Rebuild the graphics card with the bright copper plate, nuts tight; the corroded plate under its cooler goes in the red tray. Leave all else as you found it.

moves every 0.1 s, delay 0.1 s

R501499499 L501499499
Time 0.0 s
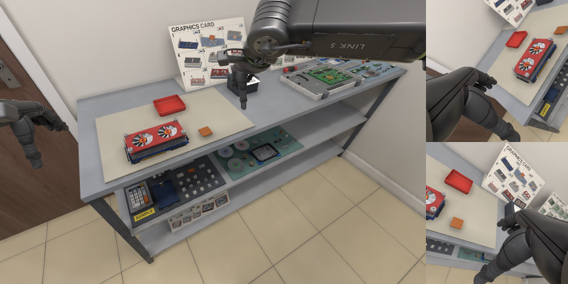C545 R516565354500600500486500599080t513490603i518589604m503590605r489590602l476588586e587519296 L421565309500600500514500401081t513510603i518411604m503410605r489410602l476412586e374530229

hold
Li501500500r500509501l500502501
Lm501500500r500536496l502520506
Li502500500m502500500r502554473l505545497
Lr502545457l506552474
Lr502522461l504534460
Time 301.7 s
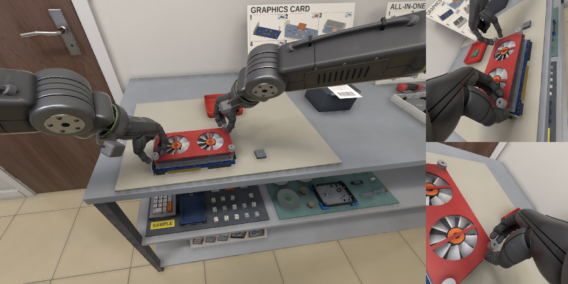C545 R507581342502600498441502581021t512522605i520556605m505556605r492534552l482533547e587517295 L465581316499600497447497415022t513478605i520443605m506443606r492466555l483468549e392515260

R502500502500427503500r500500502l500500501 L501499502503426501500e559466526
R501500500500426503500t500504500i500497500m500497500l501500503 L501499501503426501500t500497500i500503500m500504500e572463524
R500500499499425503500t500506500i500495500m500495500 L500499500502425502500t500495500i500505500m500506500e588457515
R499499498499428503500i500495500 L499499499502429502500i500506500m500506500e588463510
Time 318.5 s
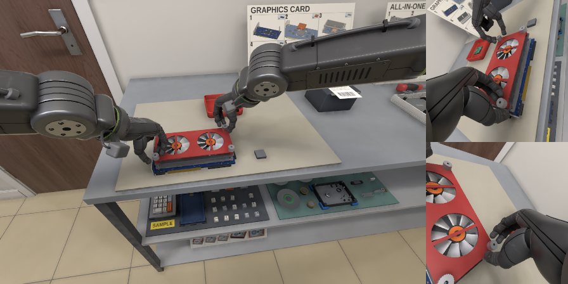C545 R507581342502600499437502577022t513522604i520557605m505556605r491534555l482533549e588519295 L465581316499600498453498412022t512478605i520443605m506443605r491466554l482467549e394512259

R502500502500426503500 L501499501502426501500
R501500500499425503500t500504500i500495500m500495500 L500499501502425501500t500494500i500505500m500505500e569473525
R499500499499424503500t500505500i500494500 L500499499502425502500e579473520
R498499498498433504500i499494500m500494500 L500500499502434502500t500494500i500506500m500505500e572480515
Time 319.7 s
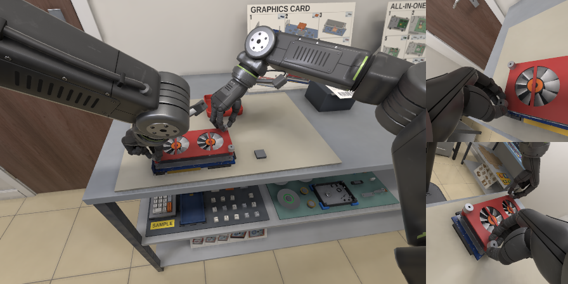C545 R507581343500600500413500450009t513529604i520550605m505551605r491534555l482533550e580540307 L466581316500600500580500439008t512471605i520450606m505451605r492466554l482467548e430496269

R500499498500512500500r500500498l501500498 L499499499500513500500m500506497r500500498
R500499499500528500500i499497499r500500498e519492489 L499499499500528500500r500500498l500500498
R500499499500545500500t501510497i499496499m500494498r500500498l500500498 L499499499500545500500
R500499499500557500500t502512496r500500498l500500498 L500499499500557499500r500500498l500500498e440519488
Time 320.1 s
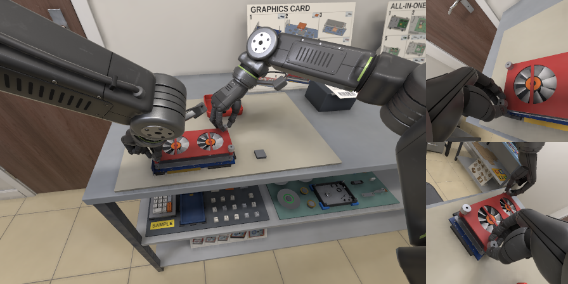C545 R507581343500600500408500460008t513529605i520550605m505550605r492534552l483533547e583540306 L466581316500600500572500430007t512471605i520451606m505451605r492466552l483467547e427496268

R500499499500564500500t502513495i499494498m500493497r500500498 L500499499500564499500
R499499499500568501500r500500498l500501498e515459475 L500499499501567499500e423543487
R499499498501569502500t501512496r500501498 L500499499501569499500r500499498l500499499
R500499498501568502500i498494498e491455484 L500500499501569499500e439549485
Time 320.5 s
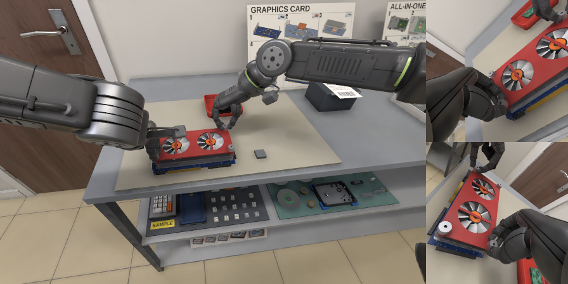C545 R508582343503600499404503527007t513530604i521550605m505550605r492534550l482533545e591531299 L466581317500600498513498401008t511471605i520451606m505451605r492466550l482467545e407503264

R500499498501568502500 L500499499501569499500e451551489
R500499499501568502500 L500499499502569499500
R500498499502569501500r500501499l500501499 L500499500502569499500t504485495m500508497r500499499l500499499
R500498500502570500500 L500499500502569498500
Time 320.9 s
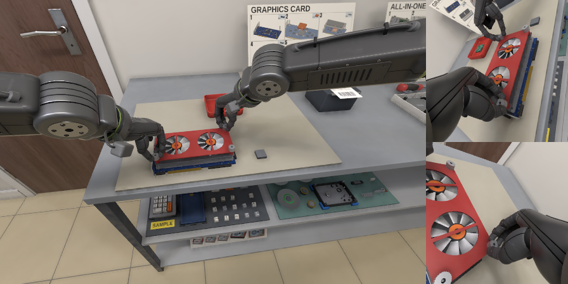C545 R508582343501600498449502586007t513530604i520550605m505550605r492535548l482534544e587517294 L466581316499600498440498420007t511470605i520451606m505450605r492465548l482466544e390519260

R500499500502570500500e437474507 L500499500501569498500
R500499500502570499500e427471502 L500499499500569498500
R501499500501566499500e425473496 L501499499500566498500e518524535
R501498499501560499500t501511496i499495499m500495498r500501499 L501499498500561498500t501488496i498509497m499507497e524514534
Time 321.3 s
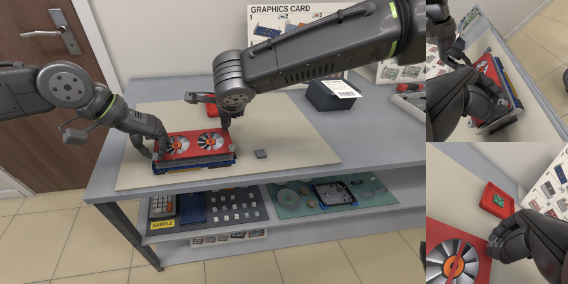C545 R507582343499600499523501597007t513529605i520549605m505549605r492535547l482535543e569508296 L465581317498600500401498483007t513470605i520450606m506450606r492464548l482465543e388533267

R501498499501544499500t501505498i500498499m500498499 L502499498500544498500t501495499i499504499m500503499
Rt500501500i500501500m500501500r500499500 L502499498500526499500t500501500i500499500m501500500
Rt501500500i500502500m500502500r500499501 L501499498500511500500t501501500m501499500
R501499498500502499500t501500500i500503500m500503500 L501499498500502501500t501501500i500498500m500498500
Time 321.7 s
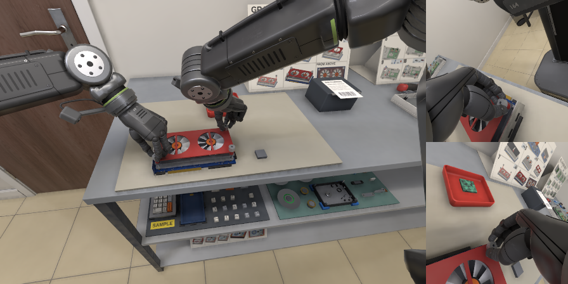C545 R508581343499600500570500572009t513527605i520549605m505549605r492536547l482535543e553504295 L466581317500600500407500537009t512471605i520450606m505450606r492464548l482465543e394536275

R501500498500483499500t501499499i500503500m500503500 L500499498500482501500t501501500i500497500m500497500
R500499499500460500500t500496499i500505500m500505500e531498496 L500499499500459501500t501504500i500495500m500495500e482489476
R500498499499441500500t500495499m500505500r500500503l501498502 L501499499500441500500t500506499i500494499m500493499r500501504l500501503
R500498498499431500500i500504500r500499503l500498504e573524503 L501498499500431500500t500505499i500496499m500495499r500501503e482470462
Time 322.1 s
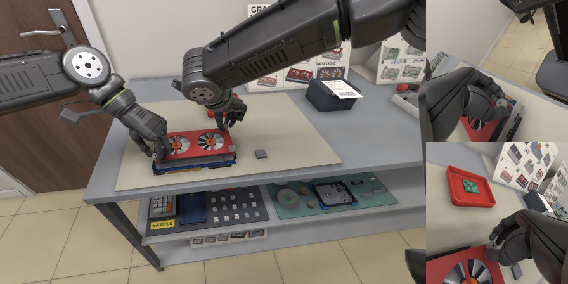C545 R508581343500600500559500581015t513525604i520553605m505553605r492535548l482535543e556503294 L466581316499600500403499523015t513474605i520447606m506446606r492464548l482465543e392535273

R501498498500428500500t500499500l500499503 L502497499501429499500m500499499r500502504l500501505
R502498499501429501500r500499505l500500502 L502496499501430498500t500501500r500501504
R502498499501431502500l500500501 L502496498502432498500i500501500l501501503
R502498499501432502500l500500501 L502497497502433498500r500499503l501501502e518464494
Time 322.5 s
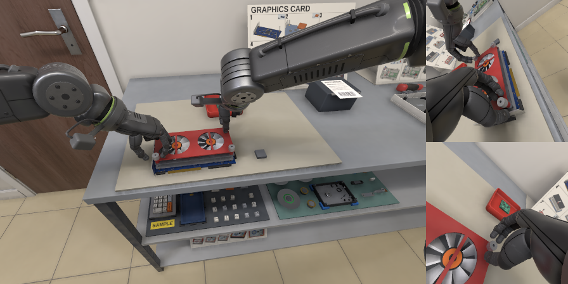C545 R507581343501600498486502599022t513522604i520557605m505556605r492534551l482533546e577511295 L465581317498600499414497449023t512478604i520443605m506443605r492466552l482466548e388524262

R501499500501431502500l500500501e540549505 L501498498502432499500r500500502l500500501
R501499501501429502500r500500501l500500501 L501498501502429499500l500500501e535474519
R501500502501428502500l500500501 L501498502503427500500e551468525
R502500502500426503500l500500501 L501499501503425501500e564464527
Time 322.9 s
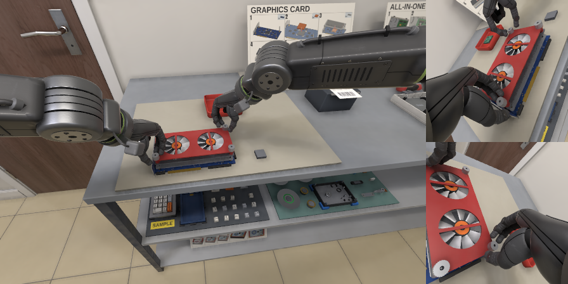C545 R507581342503600499421503561022t513522604i520557605m505556605r492534555l482533548e591524296 L465581316500600497473497404023t512479605i520444605m506443605r492466555l482467550e395513262

R501500500500425503500t499504500i500497500m500496500l501500502 L501499500503425502500t500495500i500505500m500504500e581456520
R499500499499424503500 L500499499502425502500e594454511
R499499498499435504500i500496500m500496500 L500499500502436502500t500495500i500505500m500504500e582466506
R498499498498457503500t500503500i500496500m500496500l500500501e470509517 L500498499502457502500t500495500i500505500m500505500
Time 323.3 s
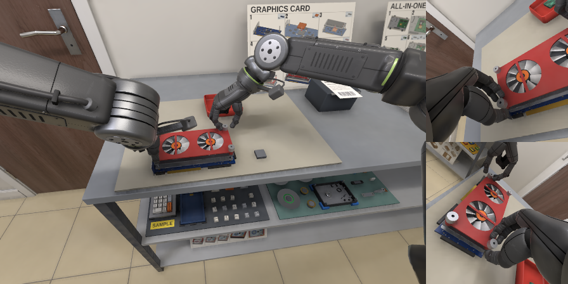C545 R508582343503600501401503484017t512525604i520555605m505554605r492534555l482533549e587538303 L466582316501600498553498415017t512475605i520447605m506446605r492467555l482467550e417500268

Rt500503500m500501500 Lt500495500i500505500
Rt500503500i500496500m500501500 Lt500499500i500505500m500505500
R499499498500498500500t500503500i500501500 L499499499t501496499i499502499m499501499
R500499498t500499500i500501500 L499499499500501500500t501491497i498504498m499503498r500499499l500500499
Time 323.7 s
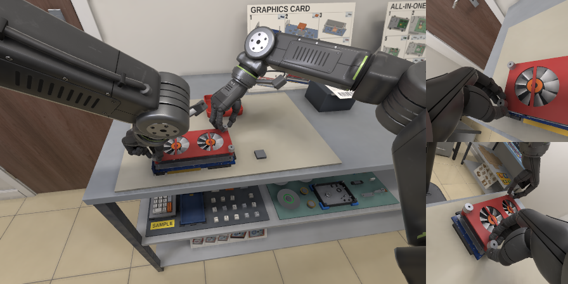C545 R507582343500600500414500450012t512528604i520551605m505553605r492534555l482533550e580540307 L466581316500600500580500440010t512473605i521451606m506449605r492467555l482467550e431495269

R500499499500508500500t501504498i499499499m500497499r500500499l500500499 L500500499500508500500t502486495i498506497m499504497r500500497l500500498
R500499499500522500500t501507498i499496499m500496499r500500497l500500498 L499499499500523500500t502486495m500505498l501500498
R499499498500539500500t501509497i499495499m500495498 L499499499500539500500t502486495i499508497l501500498
R499499498500553500500l501500498 L499499499500553500500r500500498l501500498e444517489
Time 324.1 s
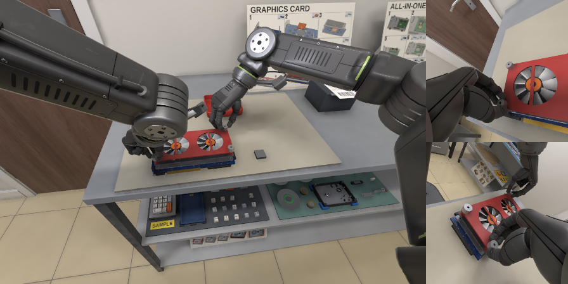C545 R507582343500600500410500457010t513529604i520551605m505552605r492534554l482533549e582540306 L466582316500600500575500433008t512471604i520451605m505450604r492466553l482467548e429495268

R499499499500562500500t501508498r500500498l501500498e529475475 L500499498500562499500r500500498e429530489
R499499499501566501500t501509497i499495498m500495498r500500498 L500499499500566499500t500487496m500505498r500500498l500500498
R499498499501568502500t501510497r500500498l500500498 L499499499501568499500e428543483
R500498498501568502500t501511496i499494498r500500498l500500498 L500499499501569499500r500500498l500500498e435550484
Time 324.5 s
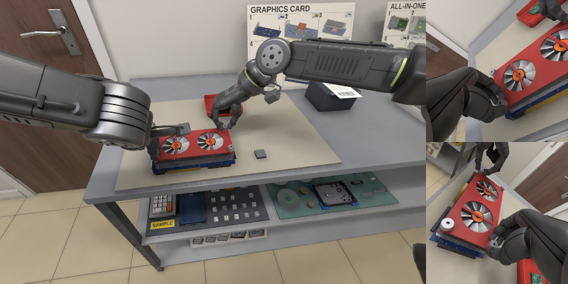C545 R508582343502600500402502519008t513530604i520550605m505551604r492534552l483533547e591533300 L466581317500600498520498402008t513471604i521451605m505450605r492467551l483467546e409502265

R500498498500568502500r500500498e481454487 L499499499501569499500
R500498499501569502500r500500498l500500498 L499499499501569499500e458550493
R500498500502569501500 L499499500502568498500t502488496r499499498l500499499
R500498500502570501500 L500499500502568498500
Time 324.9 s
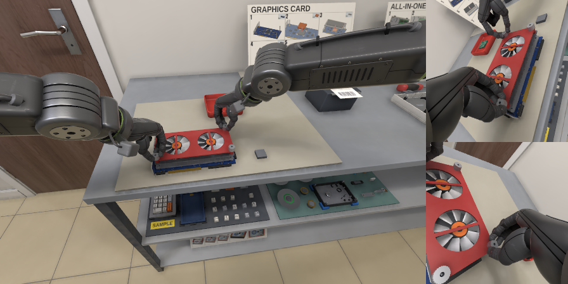C545 R508582342501600498442502582008t512530603i520550605m505551604r492533549l482533545e588518294 L466581316498600498446497416007t512470604i521451605m505449605r492467549l482467545e391517260

R500498501502570500500t502510497r499501499l500501499 L500499500501569498500
R501498501502570500500e435478507 L501499500500570498500e506538530
R501499500501567499500e426473498 L501499499499568498500r500499499l500499499
R501499500501563499500e427476494 L501499499499564498500e523518535
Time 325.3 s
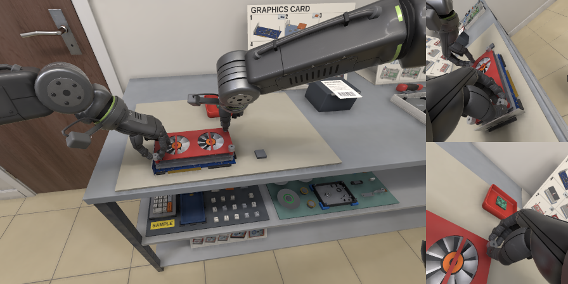C545 R507582343499600499516501599008t513529604i520550605m505550604r492534548l482534544e571509296 L465581317498600500403498476007t513470604i521450605m505449605r491466548l482466544e387532266

R501498499501551499500t501513496m500498500r500501499l500501499 L502499498499552498500
R501498499501533499500 L502499498499533498500
hold
hold
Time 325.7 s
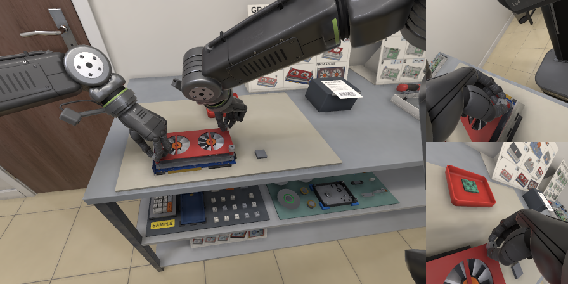C545 R508582343500600500568500573008t511528604i520549604m505550605r492535547l482535543e553503294 L466581317500600500406500535007t514470604i521450605m505450605r492465547l482465543e394537275

Lt498489496r500499500
Rt505513495i499497499r500501500 L501499498500501501500
hold
Rt504511497 Lt498491497i498506498m500505498
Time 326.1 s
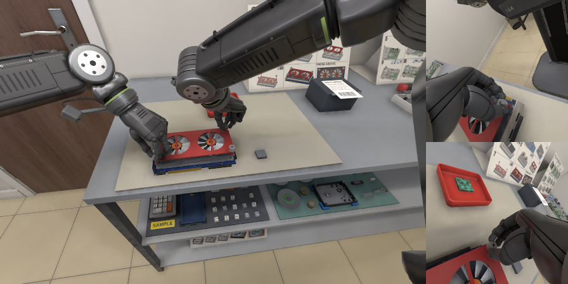C545 R508581343500600500572500569008t511529604i520549605m505550605r492535547l482535543e551503294 L466581317501600500408501540007t514470604i521451605m505450605r492464547l482465543e394537276

Rt501504499i500499500m500499500 Lt499496499i499502499m500502499
Rt499500500i500500499m500501500r500499500 Lt500501500i500499500m500499500
Rt499499500i500501500m500502500 L501499498500499500500t500501500
R501500499499497500500t499499500i500502500m500503500 L501499498500496500500t500502500i500498500m500498500
R501500499500479500500t500498500i500503500m500503500 L501499499500478501500t500502500i500497500m500497500e491493488
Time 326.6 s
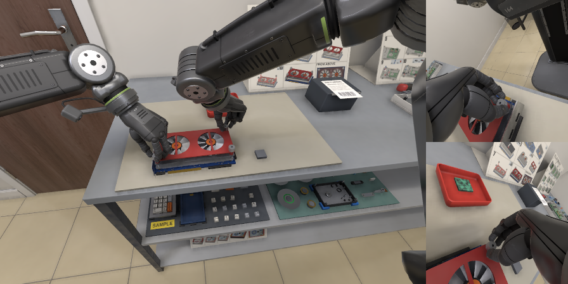C545 R508581343500600500572499569011t511527605i520550604m505551605r492535547l482535543e551503295 L466581317500600500408500540010t514472605i520450605m505449605r492464547l482465543e394537276

R500500499500457500500t500496500i500505500m500504500r500500501l500500501 L501499499500457501500t500505500i500494500m500494500r500501501l500500501
R500500498500439501500t501495499r500500503l501498502e560510500 L501499499500440500500t499505500r500502503l500500502e479478465
R500499497499430501500t501497500i500503501r500499503l500498504e577528505 L501498498500431499500m500497500r500502505l500501502
R501499498500428501500t501499500i500502501m500502500r500499505l500499503 L502498499501429499500r500501505l501502505
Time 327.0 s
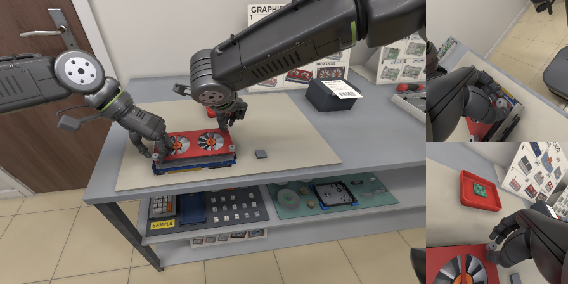C545 R508582343501600500543500590019t511523604i520554605m505555605r492535548l482535543e560503294 L466582317498600500400498504019t514476605i520445605m505444605r492465548l482465544e390534270

R502499499501429501500t501501500m500499500r500499506l500499506 L502498499501430498500t499497500i500501500m500501500r500500506l501502506
R502499500501431501500t501506500i500495500m500496500 L502498498501432498500t499494500i499505500m500504500e516452482
R501499499501432501500e548540500 L501498497501433498500l500500502e518467496
R501498500502444502500i500494500m500496500 L501497498502444499500t500494500i500505500m500505500e517481506
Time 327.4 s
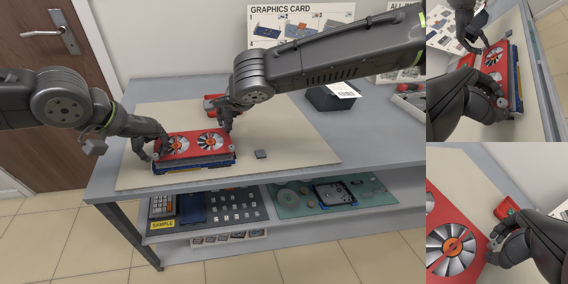C545 R507582343501600498466502594019t512523604i520556606m505555605r492533555l482532549e582514295 L465582317498600498427498432018t513475605i520445605m505444605r492466555l482467550e389519260

R501498501502464503500t500504500i500494500m500501500e523531503 L501497501503464499500t500495500m500505500
Rt500504500i500499500m500501500 Lt500495500i500500499m500499500
R500499500500494501500t500504500m500501500 Lt500496499i499502500m500501500
Rt500502499i499496499m500498500l500501499 Lt501491497i499504499m500502499r500500499l500500499
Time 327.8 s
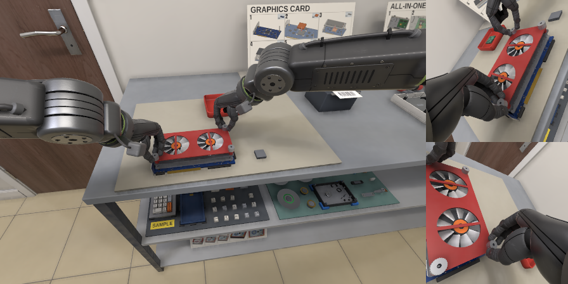C545 R507582343500600500426500567011t513528605i521550606m505553605r492534555l482532550e591523295 L466581316500600499467499406011t513472605i520449605m505449605r492466556l482467550e393515261

Rt501507498i498493498m500495499r500500498l500501498 L500500500500500500500t501487495i499507499m500506498r500500497l500500498
R500500500500509500500l501500498 L500500500500509500500t501490496i499505498m500504498l501500498
R500499499500523500500t500506498i499494498r500500497l501500498 L500500499500523500500t501491497i499503499m500502499l501500498
R500499499500538500500t500507498l501500498 L500499499500539500500t501490497i499504499m500502499r500500498l501499498
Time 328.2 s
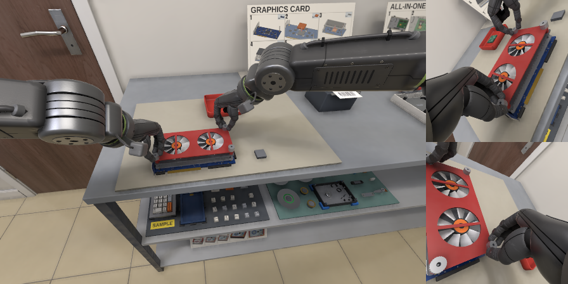C545 R507582343500600500426500567009t513529604i520550606m505551605r492534554l482533549e591524295 L466581317500600500467500406008t513471605i520450605m505450605r492466553l482467548e393515261

R500499499500551500500t501508497i499493498m500497499r500500498 L500499499500551500500r500500498
R500499499501560500500t502510497m499496498r500500498l500500498e460472505 L500499500500559500500t500490497i500506498r500500498l500500498
R500499500501564500500t503511497i498493498m499495498r500500498l500500498 L501499500501563499500t499490496i499507497m500504498r500500498l500500498
R501499500502566500500t504512496r500500498e440470506 L501499500501566498500t498489496i499508497r500500498
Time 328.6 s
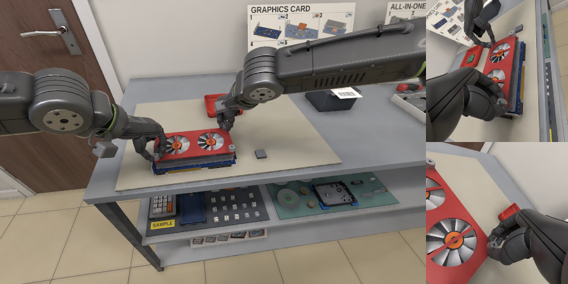C545 R507582343500600498467502594007t511529604i521548606m506551605r492533552l483533547e584517296 L466581316499600498426498433008t515469604i520449606m505449605r492466551l483466546e388523261

R501499500501566499500m500494498r500500498l500500498e431468501 L501499500501567498500t496489495r500500498l500500498
R501499499501563499500t505509497i499495498m500497498r500501498e423465492 L501499499500565498500t495489496r500499498l500499498
R501499499501559499500t506510497i498494498m500497499l500501498e428474491 L502499499500560498500t494490496m500505498e523515533
R502498499502547499500t507509498i498495499r500501499 L502498499500547498500
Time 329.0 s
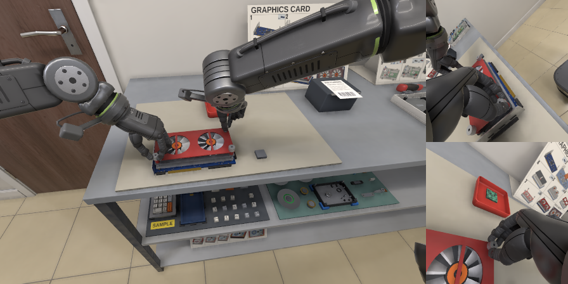C545 R507582343499600499538502592007t509529604i521548606m505550605r492534549l482533544e564507296 L465582317498600500400498499006t517468604i520450605m505449604r492466549l482466544e389534269

R502498499501529499500r499501499 L502498499500530499500t492491497r499499499l500499499
Rl500501499
R502499499500505500500t508509497i499494497
Rt508510497i498493497r500501499 L502499500t491491496i500502499r500499499
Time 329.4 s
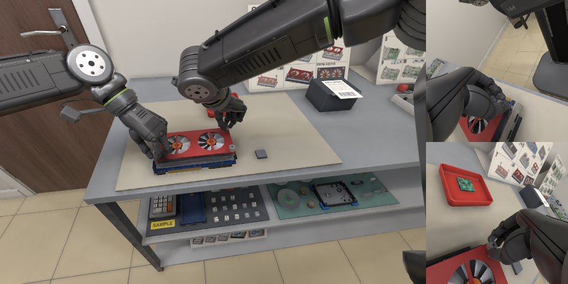C545 R508581343500600500572500570007t509529604i520549606m505550605r491535548l482534543e551503295 L466581316501600499408501539004t518467604i520453604m504449604r491465548l482465543e394537276

Rt508512496i498492497m500496498
Rt506510497i498494498m500497499 Lt494493497m500504498
Rt502503499i500498499m500499499 Lt498498499i499500500m500501499
Rt500499500i500501500m500501500r500499501 Lt500501500i500499500m500499500r500501501
R501499499500499500500t500498500m500502500 Lt500501500m500498500
R501499499500495500500t501498500i500502500m500502500 Lt499502500i500498500m500498500
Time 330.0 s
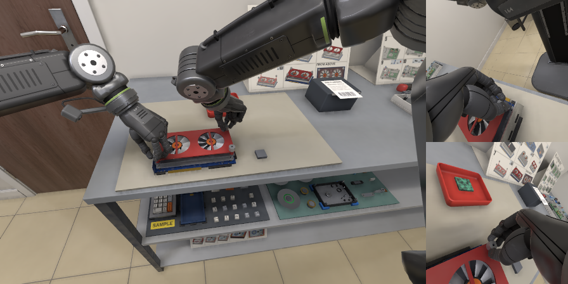C545 R508581343500600500572500569008t509529604i521549606m505550604r492535547l482535543e551503295 L466581316500600499409501541005t519469604i519453604m504449604r492464547l482465542e394537276

R501500499500476500500t501498500i500503500m500503500e517497497 Lt498502500i500497500m500497500
R501500499500455500500t501495500i500507499m500506500r500500501l500500501 Lt497507500i500493500m500494500r500500501l500500501
R501500498500438501500t502495500m500505500r500499503l500499503e561512500 Lt495513500i500488501m500491501r500500503l500501503
R501499498500430501500i499505500m500503501l500498505e578529505 Lt495512500i500491501m501494501r500501503l500502505
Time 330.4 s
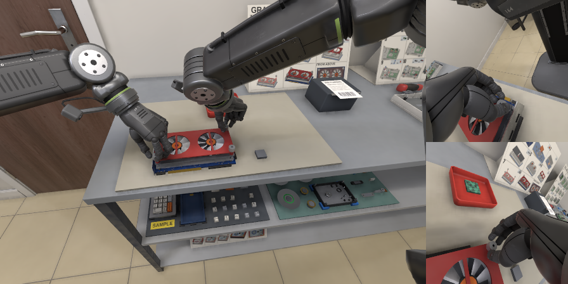C545 R508582343500600500556500583015t510525604i521552606m505554605r492535548l482535543e556503294 L466581317500600500409500541012t518472604i520449604m504445604r492465548l482465543e395537276

R501499498500427501500t502499500i499502500r500499506l500499503 Lt496507500r500501506l500501503
R501499499501426501500t502504500i499497500m500498500r500500505l501499505 Lt498502500l501502503
R501499499501425501500t501505500i500495500m500495500 Li500499500l501501502
R501498500502429502500i500495500m500495500e549546501 Lr500500502l501501502
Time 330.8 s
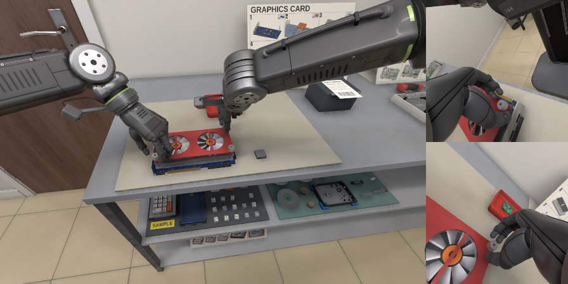C545 R507582342501600498480502598021t512523604i520557605m505556605r492533554l482533547e579511295 L466581317500600500409500541030t513483604i520440605m505439605r492466553l482467547e394537276

R501498501502449503500t500504500i500495500m500495500l500500501
Rt500503500i500495500m501500500 Ll500500501
R501499500t500503500i500495500m500501500 Ll500500501
Rt500499500i500498500m500499500
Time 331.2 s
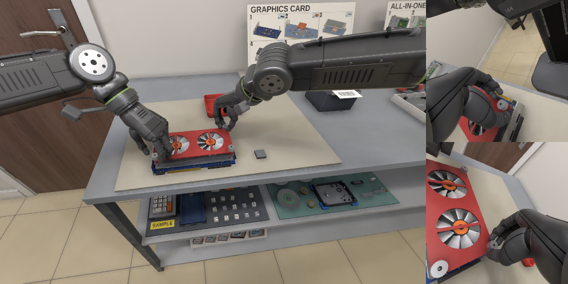C545 R507582343500600500427501568011t512527604i520551606m505552605r492534555l482533550e591523295 L466581316500600500409500541031t513483604i520439605m505439605r492466555l482468549e394537276

Rt501504499i499498499m500496499l500500499
R500499499500503500500t501507497i499497498m500495498r500500498l500500498
R500499499500515500500l501500498
R500499499500530500500t500508498i499496499r500500497l501500498
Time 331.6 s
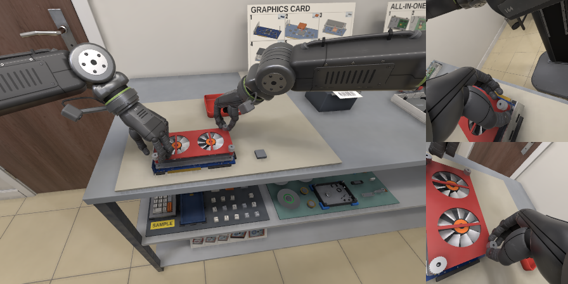C545 R507581343500600500425500566009t513528604i520550605m505551605r492534555l482533549e592523295 L466581317500600500409500541031t513483604i520439605m505439605r492466555l482468550e394537276

R500499499500546499500t500508498i499496499m500497499l501501498
R500499499500556500500r500500498
R500499500501562500500t502508497i499495498m500495498r500500498l500500498
R500499500502565500500t504509497i499494498m499493497r500500498l500500498e445472507
